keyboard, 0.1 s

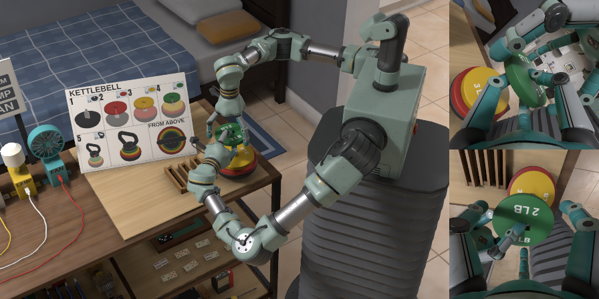R -24 1171 1462, 0 100 0, 99 0 15, 127, tips 0 -72 147, 62 36 147, -62 36 147. L -32 1188 1455, 36 4 93, 11 -99 0, 1, tips 0 13 145, 3 -6 145, -6 -3 146. Base. Camera 2202, -3 65 76, 100 4 0

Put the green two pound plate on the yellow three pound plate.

L> z33
